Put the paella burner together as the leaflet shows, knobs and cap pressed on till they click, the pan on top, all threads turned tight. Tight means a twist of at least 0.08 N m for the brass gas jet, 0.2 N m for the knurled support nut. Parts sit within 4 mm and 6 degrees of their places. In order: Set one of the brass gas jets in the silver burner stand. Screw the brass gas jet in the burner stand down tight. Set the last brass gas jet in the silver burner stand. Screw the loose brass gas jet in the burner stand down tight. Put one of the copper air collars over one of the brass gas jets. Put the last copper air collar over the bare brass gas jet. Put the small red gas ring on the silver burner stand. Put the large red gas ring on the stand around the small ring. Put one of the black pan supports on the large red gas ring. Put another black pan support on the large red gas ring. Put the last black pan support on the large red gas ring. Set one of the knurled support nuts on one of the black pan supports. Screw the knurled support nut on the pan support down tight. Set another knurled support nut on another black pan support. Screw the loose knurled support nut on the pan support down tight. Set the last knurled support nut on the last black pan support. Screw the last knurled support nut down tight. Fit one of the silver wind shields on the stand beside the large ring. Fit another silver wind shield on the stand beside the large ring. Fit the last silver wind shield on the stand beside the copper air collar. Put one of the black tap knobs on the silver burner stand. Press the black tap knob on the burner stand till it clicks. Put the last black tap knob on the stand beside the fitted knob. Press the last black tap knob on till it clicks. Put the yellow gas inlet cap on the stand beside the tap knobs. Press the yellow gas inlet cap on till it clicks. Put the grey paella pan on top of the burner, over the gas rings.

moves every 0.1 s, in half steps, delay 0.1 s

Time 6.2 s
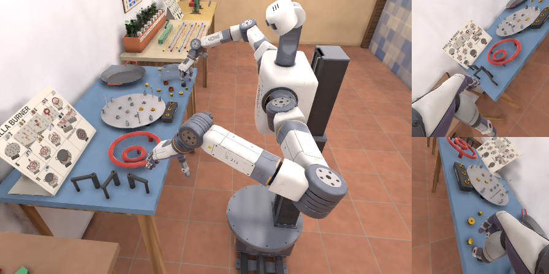C539 R466687627500600500423500436019t515523624i515571625m506543574r490541566l479539560e557611630 L471647398500600500590500457096t515512623i521394624m504394625r487393622l472396602e564617350

hold
R501516498
R502532497500502500500
R501542498
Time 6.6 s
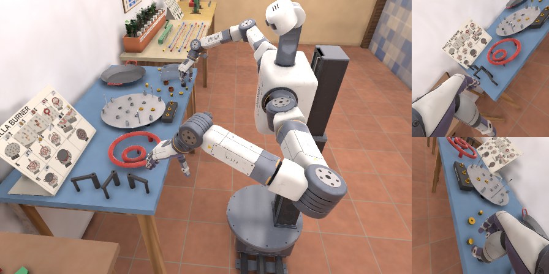C539 R466690627500600500423500436019t515523624i515571625m506543574r490541566l479539560e557612630 L471647398500600500590500457096t515512623i521394624m504394625r487393622l472396602e564617350

R500542500
R500536500
R500526500
R500512500
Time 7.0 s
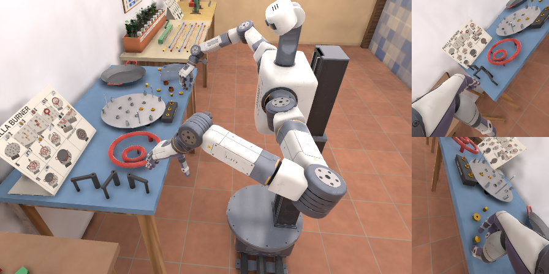C539 R466697627500600500422500437019t515523624i515571625m506543574r490541566l479539560e554614630 L471647398500600500590500457096t515512623i521394624m504394625r487393622l472396602e564617350

hold
hold
R500500500t500505500i500496500
hold
Rt500505500
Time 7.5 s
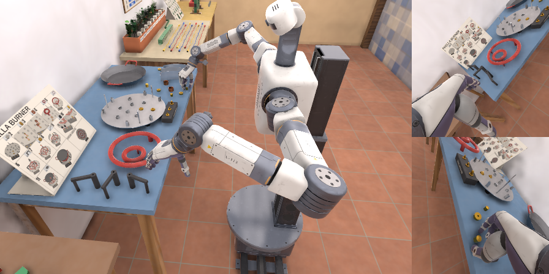C539 R466698627500600500422500437014t515527624i515568625m506543574r490541566l479539560e554614630 L471647398500600500590500457096t515512623i521394624m504394625r487393622l472396602e564617350

Rt500504500i500496500
Rt500504500i500496500
Ri500496500
Rt500503500i500496500
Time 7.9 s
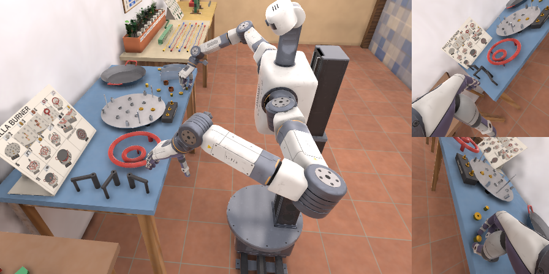C539 R466698627500600500422500437006t516532624i516563625m506543574r490541566l479539560e554614630 L471647398500600500590500457096t515512623i521394624m504394625r487393622l472396602e564617350

Rt500504500i500496500
Ri500496500
Rt499504500i500495500
Rt500503499i501497499l500500499
Rt500508497i501492497m500500497r500500497l500500498
Rt502514495i502487495l501500497
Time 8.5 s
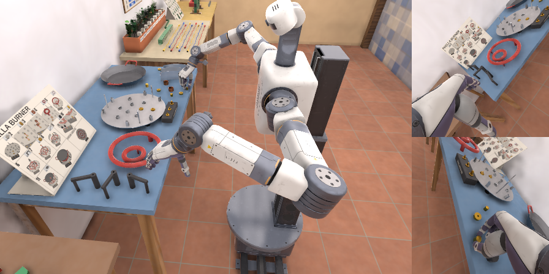C539 R466698627500600500422500437004t515533625i516561626m506543574r490541566l478539559e554614630 L471647398500600500590500457096t515512623i521394624m504394625r487393622l472396602e564617350

Rm500500497r500500497
Ri502487496m500500497r500500497l501501497
Rm500500497r500500497
Rm500500497r500500497l500500498
